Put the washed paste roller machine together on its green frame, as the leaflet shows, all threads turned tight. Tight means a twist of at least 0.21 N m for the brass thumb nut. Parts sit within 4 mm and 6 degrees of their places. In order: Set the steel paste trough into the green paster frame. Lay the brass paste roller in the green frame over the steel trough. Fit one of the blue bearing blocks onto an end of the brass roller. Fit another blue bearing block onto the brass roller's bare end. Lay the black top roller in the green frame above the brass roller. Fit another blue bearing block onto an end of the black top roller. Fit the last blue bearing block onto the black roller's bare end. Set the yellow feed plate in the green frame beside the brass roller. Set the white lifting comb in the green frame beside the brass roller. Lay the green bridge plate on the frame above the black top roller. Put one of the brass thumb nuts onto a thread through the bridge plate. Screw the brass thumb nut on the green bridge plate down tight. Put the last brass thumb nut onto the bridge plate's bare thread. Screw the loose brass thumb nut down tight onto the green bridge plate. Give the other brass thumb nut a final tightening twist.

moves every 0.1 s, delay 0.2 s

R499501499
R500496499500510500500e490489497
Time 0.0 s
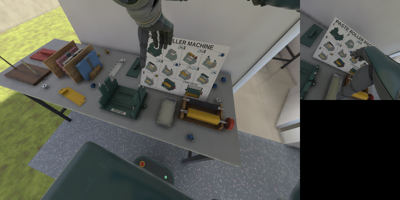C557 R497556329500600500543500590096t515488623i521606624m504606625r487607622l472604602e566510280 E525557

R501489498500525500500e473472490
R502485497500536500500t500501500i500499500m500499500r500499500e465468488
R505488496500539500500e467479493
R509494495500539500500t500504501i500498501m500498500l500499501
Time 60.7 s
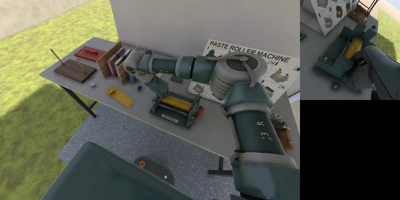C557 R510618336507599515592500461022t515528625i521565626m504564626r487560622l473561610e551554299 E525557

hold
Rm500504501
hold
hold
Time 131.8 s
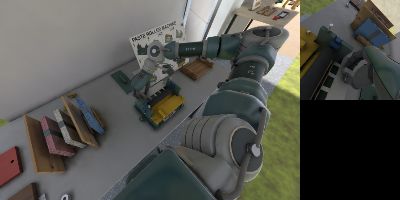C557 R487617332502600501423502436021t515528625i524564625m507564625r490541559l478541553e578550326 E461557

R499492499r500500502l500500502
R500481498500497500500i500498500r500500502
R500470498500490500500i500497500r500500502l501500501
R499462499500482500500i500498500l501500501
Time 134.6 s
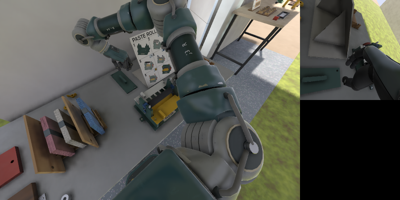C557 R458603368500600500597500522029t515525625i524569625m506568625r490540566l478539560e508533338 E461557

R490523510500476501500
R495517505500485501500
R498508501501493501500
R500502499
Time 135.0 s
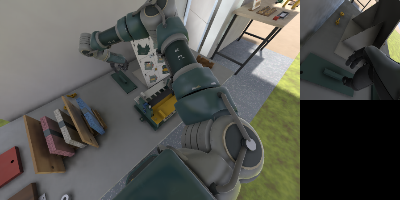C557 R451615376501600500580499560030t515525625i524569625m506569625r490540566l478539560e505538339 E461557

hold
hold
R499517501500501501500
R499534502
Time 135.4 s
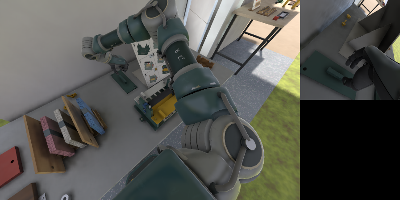C557 R451617377500600501576499565030t515524625i524569625m506569625r490540566l478539560e506538339 E461557

R500540502499501500500e495529503
R500533501e497526502
R500524499
R499515498t500504500i500497500m500497500
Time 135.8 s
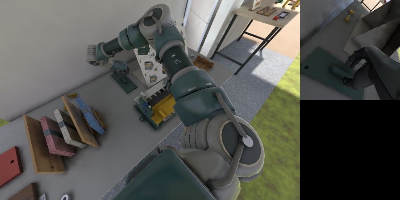C557 R451627378500600500576500564030t515524625i524569625m506569625r490540566l478539560e504545340 E461557

R500508498t500506500i500495500m500495500
R500503499i500495500m500495500
Rt500506500i500495500m500495500
Rt500506500i500495500m500495500
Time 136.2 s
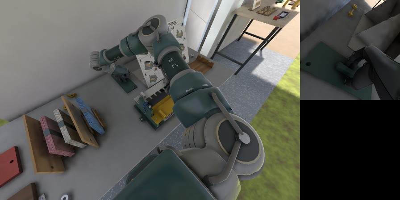C557 R450634378500600500577501564025t515526625i524566625m506567625r490540566l478539560e503550340 E461557

Rt501507500i500495500m500495500
Rt501508499i500494500m500495500
Rt501508499i500499500m500499500
Rt500504499i499498499m500499499
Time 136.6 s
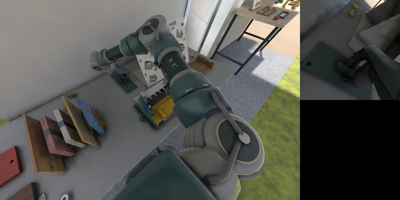C557 R450634378499600500577501564015t514530625i524560626m506561626r490540566l478539560e503550340 E461557

Rt501509497i499496498m500496498l501500499
Rt501514495i499492497m500493497r500500497l501500497
Rt502518494i498491497m499491496
R501499499r500500497l501500497
R501484499r500500497l501501497
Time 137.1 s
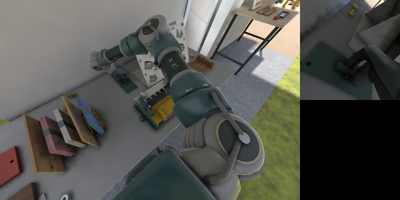C557 R450634378499600500577501564010t515534625i524558625m507559625r490540565l479539558e503550340 E461557

R500466499
R499449499i499491497r500500497l500500498
R500443499r500501497l500500498
R500440499
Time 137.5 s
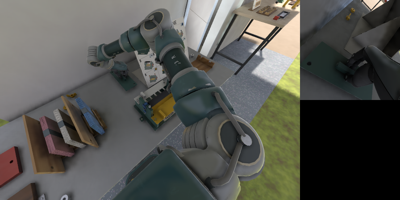C557 R451625378500600500577501564009t514534625i523558625m506558625r490540560l479540554e504546340 E461557

R500441499
R500442499r500501498l500501499
R500442499
R500443498
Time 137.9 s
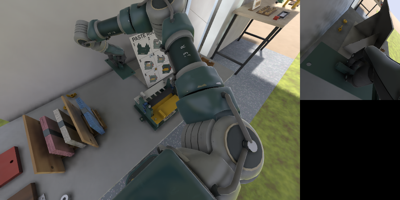C557 R451600378500600500577501564009t514534625i524558625m506558625r490541558l479540553e509534339 E461557

R501445497r499501499l500501499
R505452494
R509459491501502500500e507478493
R514468487500508500500e508475490
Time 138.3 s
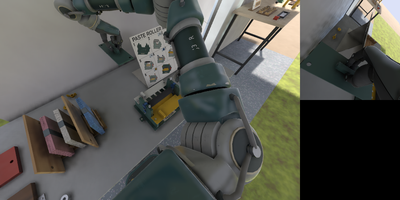C557 R451577377500600500577501564009t514534625i524558625m506558625r490542556l478541551e511524336 E461557

R519475482500515500500e506478491
R525484477500523500500e509481491
R530491473500528500500e512482491
R534498469500530499500e517483491
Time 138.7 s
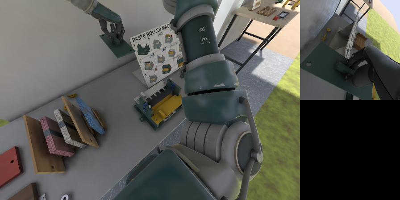C557 R458565372499600500585501552009t514534625i524558625m506558625r490542556l478541551e514515332 E461557

R537504466499530499500e522484492
R539507464499530500500e527487493
R540508464499530500500e532492495
R540508464499531499500e535497497
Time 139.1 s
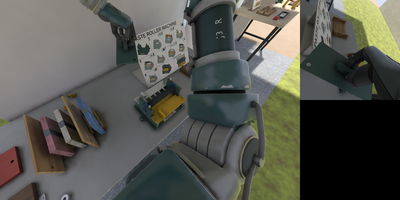C557 R473565359499600500599501512009t514534625i524558625m506558625r490542556l478541551e522508329 E461557

R539508464499531499500e538500497
R540509464500530500500e542503495
R540511463500530500500e549513497
R538515465499531500500e552529503
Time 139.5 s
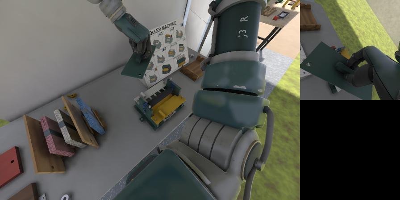C557 R489568345499600500595501468009t514534625i524558625m506558625r490542556l478541551e537506327 E461557

R534520469498530499500e551542507
R528525474499525499500e544543505
R521530479499518500500e534540503
R513536486500510500500t501517494m500493497r500501500e522534504
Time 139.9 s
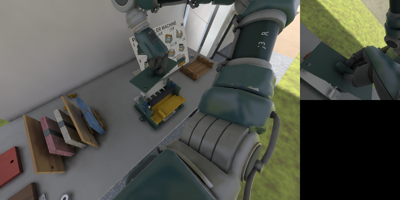C557 R504575332500600500573500432009t514534625i524558625m506558625r490542556l478541551e558516327 E461557

R507538492e511527505
R503525496e504517504
hold
R499500498
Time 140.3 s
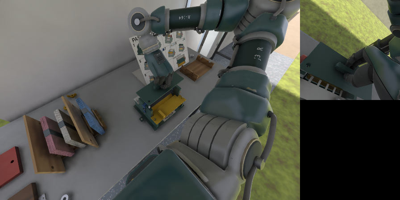C557 R509590327500600500564500423009t514534624i524558625m506559625r490543556l478541551e568530329 E461557

hold
R500500499
R500504500500501500500
R500508501500503500500e502508501
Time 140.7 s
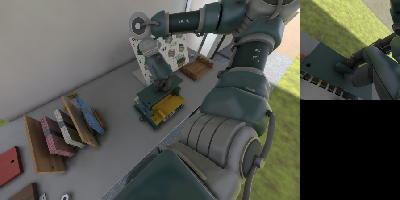C557 R509591327500600500564500424009t514534624i524558625m506559625r490543556l478541551e568532329 E461557

R500509501e504509501
R500507500e503508501
R500505498
R500504498
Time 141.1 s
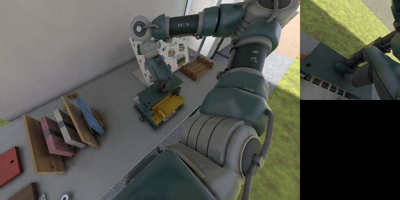C557 R510594328500600500562500422009t514534624i524558625m506559625r490543556l478541551e568535330 E461557

R500504499
R499504499
R500506498
R500509498
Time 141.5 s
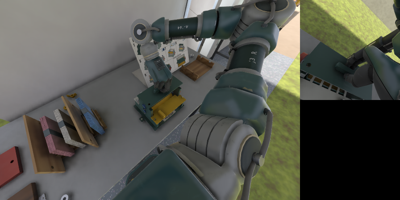C557 R510596328500600500562500422009t514534624i524558625m506559625r490543556l478541551e568536330 E461557

R500513499
R500515499
R500510499
hold
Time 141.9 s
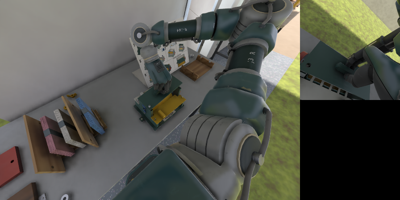C557 R509599328500600500562500422009t513534624i524558625m506559625r490543556l478541551e568537331 E461557

hold
R500495500
R500482500
R500473498500499501500
R500474497500497500500t505517495m500491496
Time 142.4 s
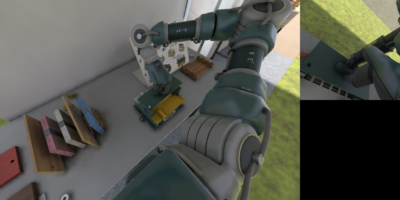C557 R510599328500600500562500422009t513534624i524557625m506559625r490543556l478541551e568537331 E461557

hold
R500498499
hold
R500501499
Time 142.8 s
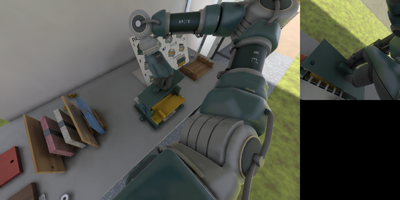C557 R510590327500600500564500423009t513534624i524558625m507559626r490543556l478541551e569535330 E461557

hold
hold
R500500499499500501500
R500501500498500502500
R501501500498500503500
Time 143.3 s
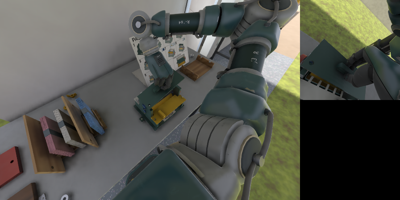C557 R510591327500600500564500424009t513534625i524558625m507558625r490543556l478541551e568535330 E461557

R501501500498500503500
R501501500497500502500
R501502500497500502500
R501502500497500502500
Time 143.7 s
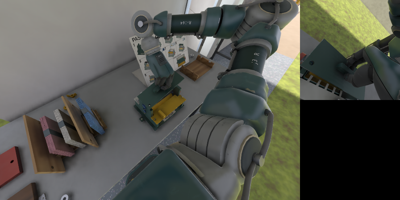C557 R510591327496600496565500424009t513534625i524558625m507558625r490543556l478541551e570537330 E461557

R501501500497501502500
R501501500497500502500
R501501500498500503500
R501501500498500503500
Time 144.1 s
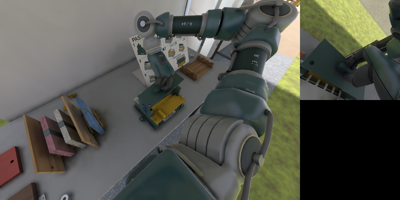C557 R510592328493599491564498423009t513534625i524558625m507559625r490543556l478541551e571538329 E461557

R501502500497500502500
R501502500497500502500
R501501500497500502500
R501501500497500502500
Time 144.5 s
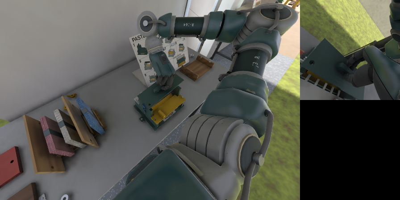C557 R510593328490599488564497424009t513534625i524558625m507558625r490543556l478541551e572540329 E461557

R501502500498500502500
R500504499
R500506499499500501500e502499499
R500506498
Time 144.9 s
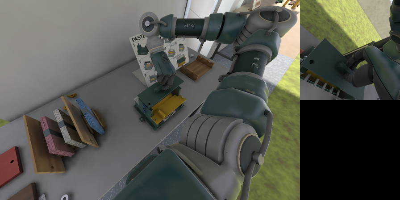C557 R511594328487598483564496424009t514534625i524558625m507558625r490543556l478541551e573541328 E461557

R500504499
R500503499
R500504499
R500506499
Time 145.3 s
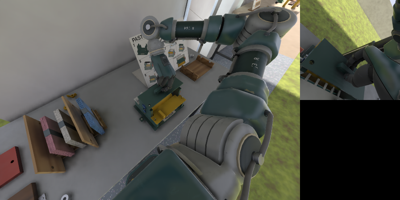C557 R511596328486597482564496424009t514534625i524558625m507558625r490543556l478541551e573541328 E461557

R500509499
R500510499
R500509499
R499506499t505517494i498491497m499493497
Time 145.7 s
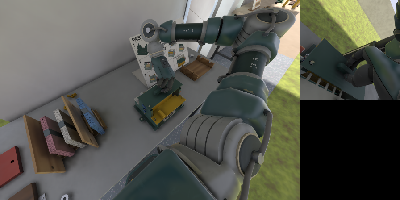C557 R511599328486597482565496424009t514534625i524558625m507558625r490543556l478541551e573542329 E461557

hold
R500503499
hold
R500501499
R500490499
R499478499501500499500
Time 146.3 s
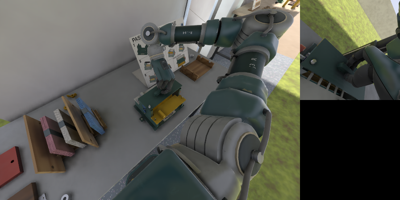C557 R511601329486597482565496424009t513534624i523558625m506558625r490543556l478541551e573542329 E461557

R498474498504500497500
R497477497508500494500
R496483495512500491500
R496488494513500490500
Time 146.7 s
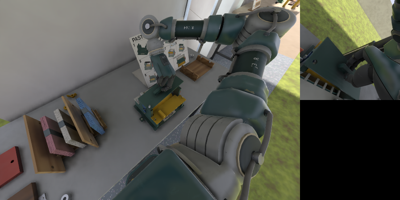C557 R510594328487598485564496424009t515534624i523558626m506559626r490543556l478541551e573541329 E461557

R497495496509500493500
R498500497t502517494
R500502498
Rt500517494
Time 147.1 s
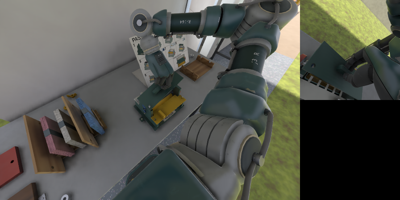C557 R510590327499600500564500423009t516534625i523558626m506559626r490543556l478541551e569536330 E461557

R499500498
hold
hold
R500500498499500501500
R501500499497500502500
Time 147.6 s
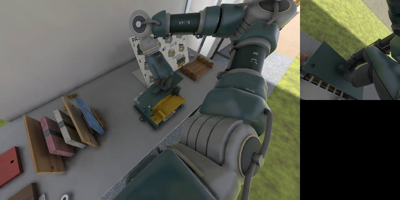C557 R510590327500600500564500423009t516534625i523558626m506559626r490543556l478541551e569536330 E461557

R501501500497500502500
R501501500497500502500t499516495
R501500499497500502500
R501500500497501502500
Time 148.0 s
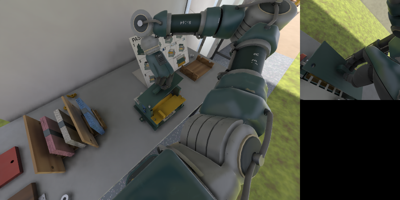C557 R510591327498600497564499423009t515534624i523558626m506559626r490543556l478541551e570537330 E461557

R501500500497501502500
R502500500497500502500
R502500500498500502500
R501500500498500502500
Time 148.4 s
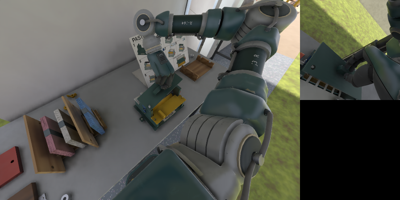C557 R510591328494600492563498423008t514535625i523558626m506557625r490543556l478541551e571538329 E461557

R501500501497500502500i499490496m500496498
R501501501497500502500t503512496i499493498m500496498
R501503500497501502500t503508497m500496499
R501502499497501503500t501494503i501503502m500501502r500497510l501498509
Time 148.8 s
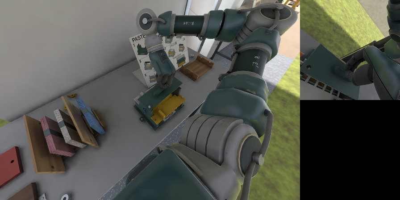C557 R511591328491599488564497423000t514544622i523552623m506554623r490543556l478541551e572540329 E461557

R501501500497500503500t501497503i501499502m500498502
R501501500497500502500t501499502i501497501m500497501
R501502500497500502500t501503499i499497498m500498499l500500501
R501502500t501511496i498494497m500495497r500501498l500500498
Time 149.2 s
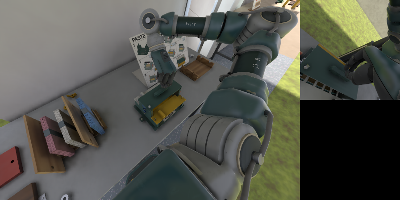C557 R511591329487598484563495423000t515541624i524554626m506554625r490540564l479539558e574541328 E461557

R501501499499500501500m500495498r500500497l501500497
R500500499t500504499i500497500m500498500r500500497
Rr500500497l500500498
Rl500500498
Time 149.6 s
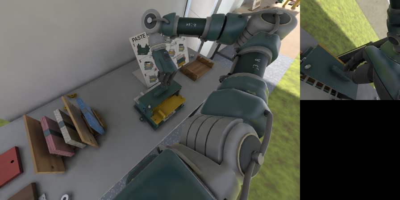C557 R512592329485597481563494423000t515543624i523551625m507551625r490540564l479539558e574542328 E461557

R488501498501504500500i499498499
R467501497501510499500t500500499i500504501m500501500r500500501l500500501
R450501496502514498500t500496500i500505500m500504500r500500502l500500504
R444501496502515498500t500494500i501508500m500506500
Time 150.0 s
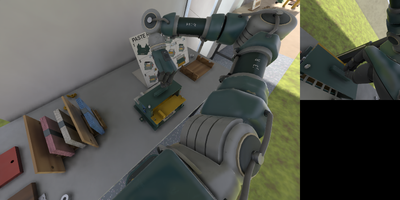C557 R510592329485597481562495422000t515542624i524550626m507551625r490540561l479539555e573542328 E461557

R445501496502516499500i500504499r500500502l500500502e461482513
R445501496501516499500t500495500i500504499m500505500r500500502
R445501496501517499500t500495500i499503500m500504500r500500502
R445501496502517499500i500503500m500503500r500500502l501500501
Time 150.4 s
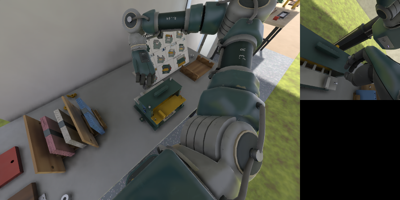C557 R488592328484598487544495410005t515537624i524558626m507557625r490540564l478539559e558534335 E461557

R445501496502516498500t500496500i500504500m500504500
R444500496501516498500i500503500
R444501497501516499500t500497500i500504500m500504500e457493502
R445501497501516499500m500502500e459492499
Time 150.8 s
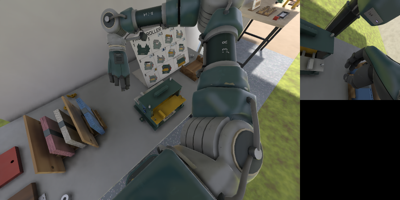C557 R465592327485599492521496402014t515532624i524561625m507561625r490540566l479539560e540530339 E461557

R445501496501516498500t500497500i500503500m500503500
R445501496501517498500
R444501497501517499500t500496500i500503500m500503500
R444501497501516499500
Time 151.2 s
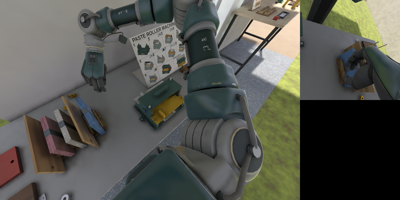C557 R442593326487599496498496400021t515529624i524565625m507565625r490540566l479539560e522527339 E461557

R444500496501516498500t500496500i500503500m500503500
R445501496501516498500
R445501497500516498500t501497500i500503500m500503500
R445501497500516498500
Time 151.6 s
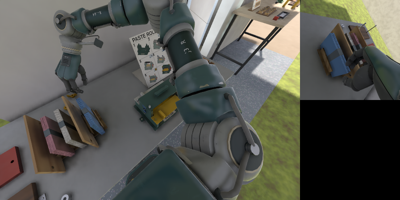C557 R419593325490600500475497403029t514525624i524568625m507568625r490540566l479539560e504528336 E461557

R446503497500517498500t500497500i500503500m500503500
R450507497500517499500
R457513498500516499500t500497500i500503500m500503500
R463519499500516498500
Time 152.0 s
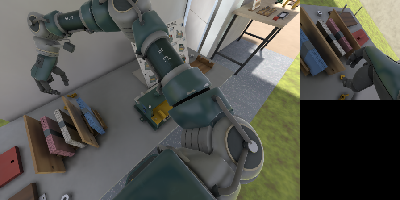C557 R396593324494600501453498412035t515522624i524572625m507572625r490540566l479539560e485532328 E461557

R470526499500516498500e477525488
R477532498500516498500e485526493
R485540499500516499500e492521497
R492546499499516499500e498520501
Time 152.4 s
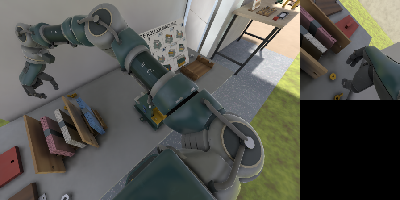C557 R382599324497600501436499423040t515519624i524574625m507574625r490540566l479539560e472540321 E461557

R497539499499513499500e500518503
R500520500
hold
hold
